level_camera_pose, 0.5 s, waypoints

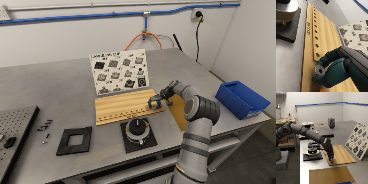R 107 632 587, 0 100 0, -94 0 34, 22, tips 13 23 104, 20 57 105, 5 58 105. Base. Camera 660, 0 65 76, 100 0 0
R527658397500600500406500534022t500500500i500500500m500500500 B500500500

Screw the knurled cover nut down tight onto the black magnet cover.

R517644381500600500401500483007t502521492i499489497m500488496 B501500500
